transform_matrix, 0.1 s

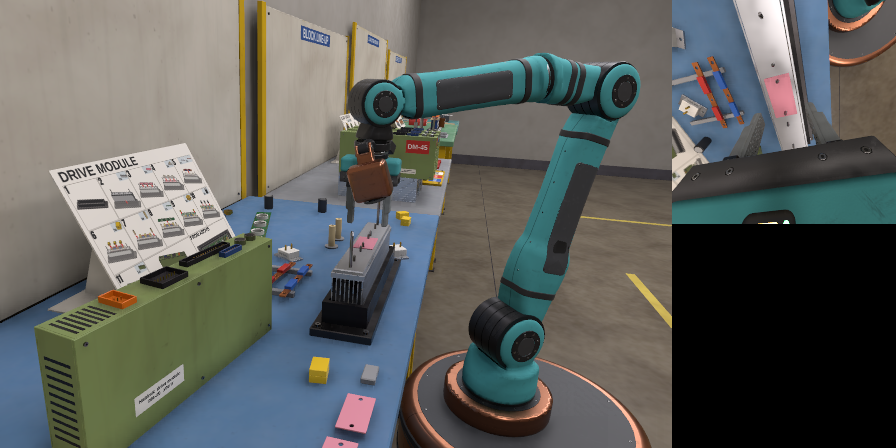R 394 195 170, 0 0 -100, -100 7 0, 58. Camera 297 1130 433, 16 -95 -28, -98 -18 4
matrix: -0.065 -0.998 0.004 0.394 -0.998 0.065 -0.004 0.195 0.003 -0.005 -1.000 0.170; gripper: 0.058

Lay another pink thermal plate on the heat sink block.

matrix: -0.065 -0.998 0.003 0.389 -0.998 0.065 -0.004 0.246 0.004 -0.003 -1.000 0.216; gripper: 0.059
